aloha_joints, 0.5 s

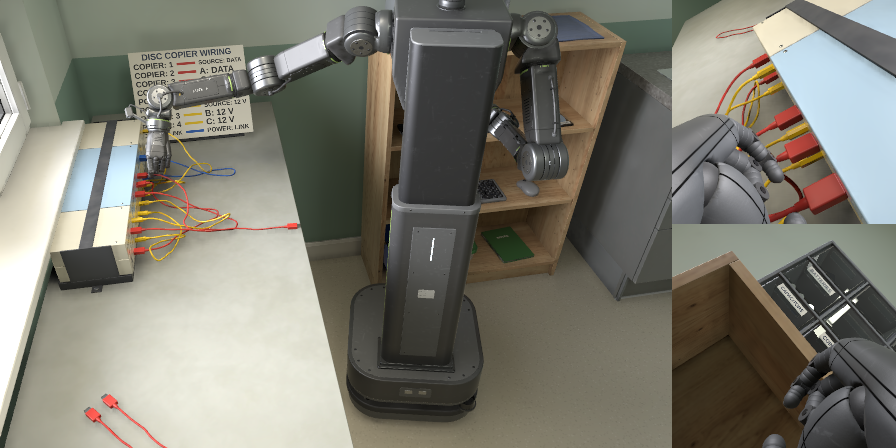R joints -45 8 -6 128 -53 23 41, 334 -105 937, 83 27 -49, 37 40 84, 13, tips 14 21 90, 14 57 91, 6 37 62, -9 34 55, -18 32 51. L joints 27 53 120 50 -85 -73 97, -76 770 891, -8 25 -97, 95 32 1, 15, tips 15 -20 90, 14 -59 92, 5 -36 62, -8 -33 55, -18 -33 50. Torso joints 785. Base. Camera -1401 184 1783, 79 5 -62, 7 -100 1
[0.468, 0.926, 2.089, 0.872, -1.486, -1.277, 1.686, 0.19, 0.015, -0.020, 0.090, 0.014, -0.059, 0.092, 0.005, -0.036, 0.062, -0.008, -0.033, 0.055, -0.018, -0.033, 0.050, -0.778, 0.134, -0.096, 2.240, -0.921, 0.395, 0.712, 0.16, 0.014, 0.021, 0.090, 0.014, 0.057, 0.091, 0.006, 0.037, 0.062, -0.009, 0.034, 0.055, -0.018, 0.032, 0.051, 0.785, 0.000, 0.000, 0.000]

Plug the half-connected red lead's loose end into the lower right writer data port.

[0.798, 0.812, 1.997, 1.292, -1.611, -1.207, 1.453, 0.16, 0.015, -0.022, 0.090, 0.014, -0.058, 0.092, 0.005, -0.036, 0.062, -0.009, -0.033, 0.055, -0.017, -0.033, 0.050, -0.779, 0.133, -0.097, 2.240, -0.922, 0.395, 0.711, 0.17, 0.014, 0.021, 0.090, 0.014, 0.057, 0.092, 0.006, 0.037, 0.062, -0.009, 0.034, 0.055, -0.018, 0.032, 0.051, 0.785, 0.000, 0.000, 0.000]
